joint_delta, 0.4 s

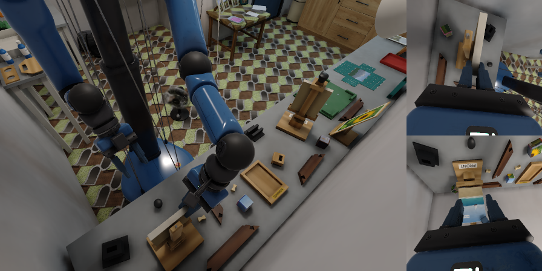R joints -9 -6 133 4 -92 -6, 474 -139 1106, 56 15 -82, -28 96 -1, 52. L joints -16 49 52 29 -94 120, 660 -68 1107, -5 -49 -87, -98 -13 13, 15. Torso joints 828. Base. Camera 821 -141 1639, -51 35 -79, 53 85 3

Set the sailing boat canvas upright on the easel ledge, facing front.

R500500501500500500500 L501507463500527485493 B500500500
